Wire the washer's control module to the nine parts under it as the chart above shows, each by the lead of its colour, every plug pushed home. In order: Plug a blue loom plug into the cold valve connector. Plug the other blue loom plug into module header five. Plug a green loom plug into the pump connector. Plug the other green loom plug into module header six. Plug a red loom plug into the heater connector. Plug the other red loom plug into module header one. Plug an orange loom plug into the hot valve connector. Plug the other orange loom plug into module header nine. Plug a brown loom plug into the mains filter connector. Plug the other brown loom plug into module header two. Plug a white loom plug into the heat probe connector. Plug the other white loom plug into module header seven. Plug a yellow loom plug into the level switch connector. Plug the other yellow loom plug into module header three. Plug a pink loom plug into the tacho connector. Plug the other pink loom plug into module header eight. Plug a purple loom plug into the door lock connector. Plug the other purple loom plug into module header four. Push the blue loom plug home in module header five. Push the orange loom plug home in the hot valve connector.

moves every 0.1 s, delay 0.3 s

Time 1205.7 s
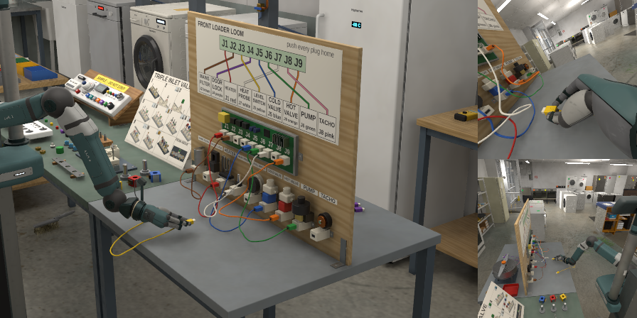C519 R456735776586537536538501408005t515532624i516560625m507544566e357642796

R512491494502501497500
hold
hold
hold
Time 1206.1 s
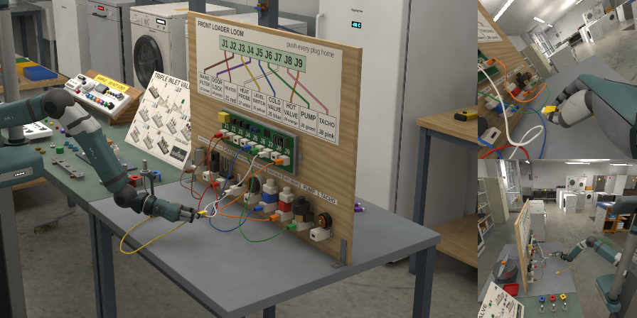C519 R466727772589529535536504407005t515532624i516559625m507544563e357643795

R510500506500499502500
R521499512499497505500
R527499516498496506500
R527499517498496506500
R526500518499496504500
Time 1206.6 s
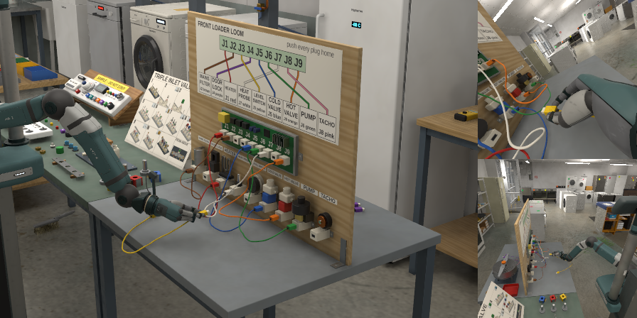C519 R466727772589529536536504407005t515532624i516559625m507544563e358644796

R525501521499496502500
R522502523500496501500
R519501525500496500500
R517501525500496500500
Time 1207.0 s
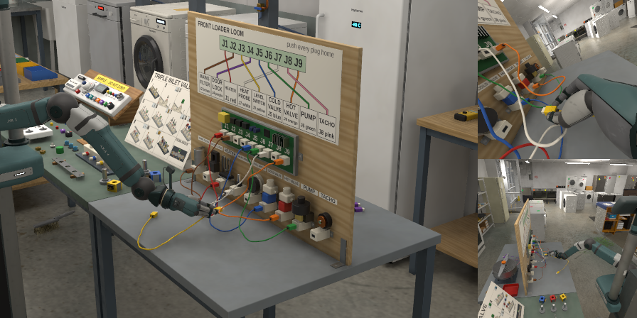C519 R478727779584537540541505409005t515532624i516559625m507544563e360648799

R516502526500496500500
R515501520
R512501512500498500500
R506500506
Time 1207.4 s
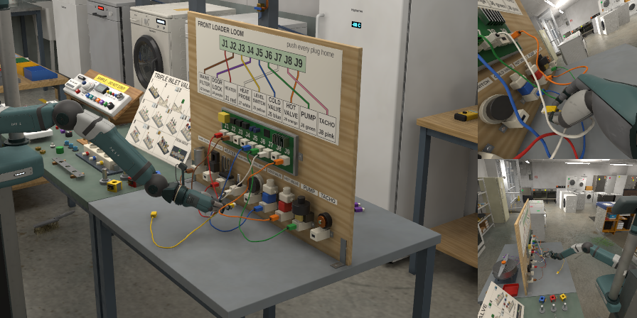C519 R488728791580538546548506412005t515532624i516559625m507544563e363656804

hold
hold
R500500499
hold
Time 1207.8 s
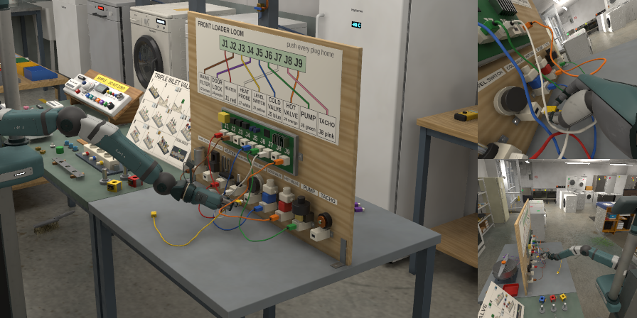C519 R494729797579538548550506414005t515532624i516559625m507544563e364661806

hold
R502499501500500499500
R505499503499499499500
R506500504
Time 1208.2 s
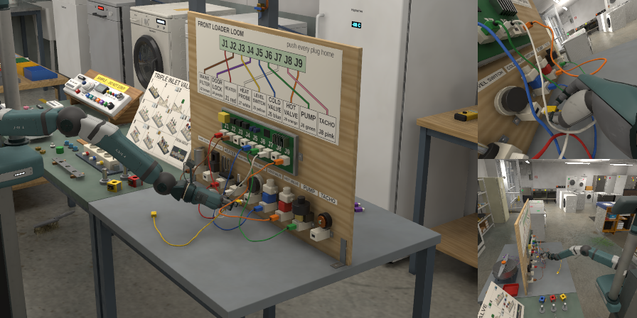C519 R494729797579538548550506414005t515532624i516559625m507544563e364661806

R506500504
R506499504
R505500503500500499500
R503499503504501494500
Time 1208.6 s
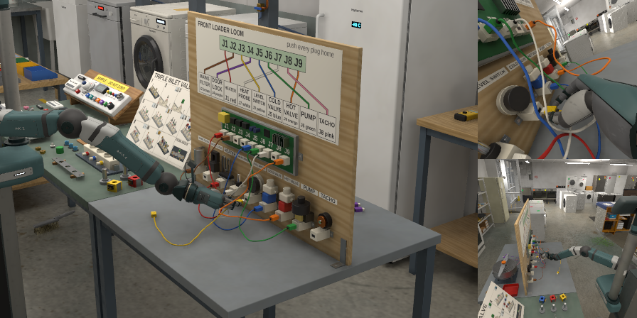C519 R495728798579538549551504414005t515532624i516559625m507544563e364663807

R501498502509502488500
R501500502510503486500
R501501501510502486500
R501501501507501491500
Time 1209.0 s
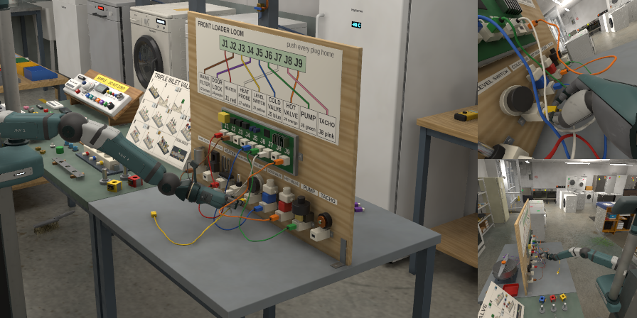C519 R497728799579536549551504414005t514532624i516559625m507544563e365667807

hold
hold
hold
hold
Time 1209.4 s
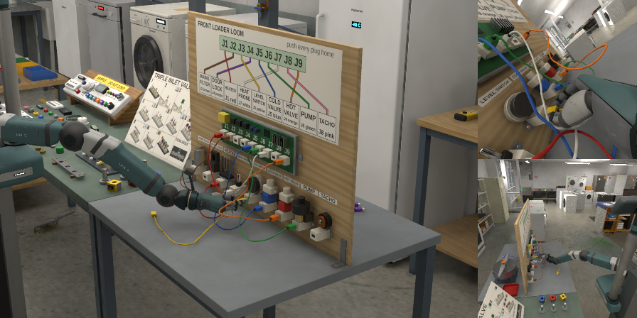C519 R498728800586513550550507413005t514532624i516559625m507544563e365674808

hold
hold
hold
hold
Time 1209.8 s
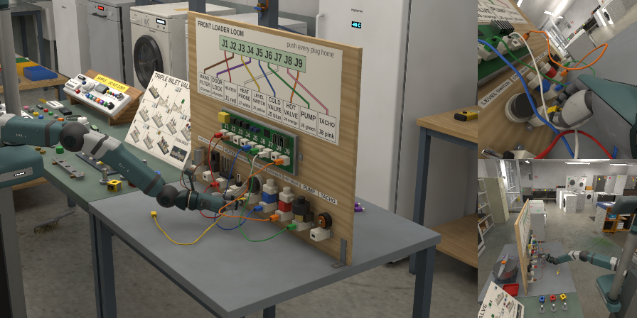C519 R498728800586512550550507413005t514532624i516559625m507544563e365674808

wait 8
R501500501499500500500t503521492i503480492m500501500
R502500501t503522492i503479492
R502500501499500499500
R502499502t504522492i504479491
R502499502499500499500
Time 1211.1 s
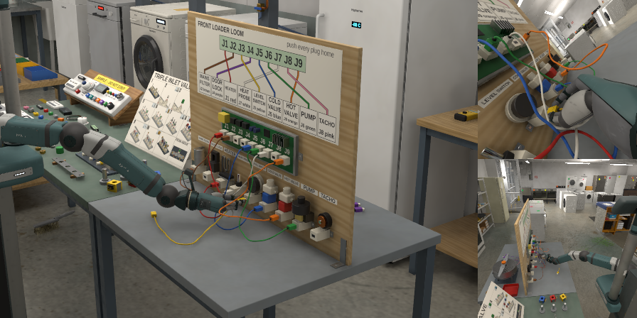C519 R498728800586512550550507413005t514532624i516559625m507544563e365674808

hold
hold
hold
R501500500t504525490i503475489
